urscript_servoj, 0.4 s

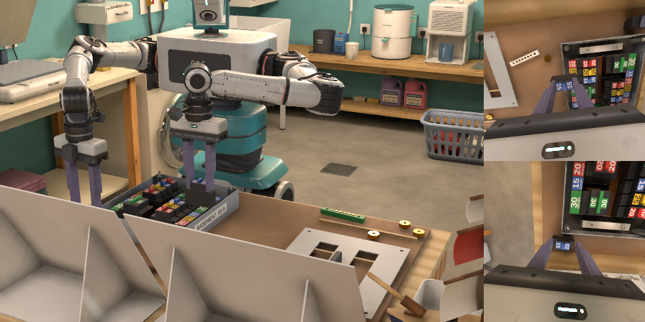R joints 103 1 -120 46 -59 79 43, 595 -55 101, -1 0 -100, 7 100 0, 58. L joints 91 42 -81 100 -88 100 61, 469 193 150, 1 0 -100, 4 -100 0, 41. Torso joints 343. Base. Camera 1746 979 749, -83 -44 -34, -46 89 -1
servoj([1.7975, 0.0114, -2.0964, 0.8006, -1.0299, 1.3816, 0.7422]) # right
rq_move(139) # right
servoj([1.5917, 0.7290, -1.4055, 1.7421, -1.5351, 1.7418, 1.0610]) # left
rq_move(173) # left
set_torso([0.343])
set_base([0.000, 0.000, 0.0000])

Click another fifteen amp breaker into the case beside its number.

servoj([1.7650, -0.0230, -2.0975, 0.6960, -1.0367, 1.3980, 0.6938]) # right
servoj([1.5865, 0.6810, -1.3800, 2.0575, -1.4674, 1.7410, 1.4009]) # left
rq_move(252) # left
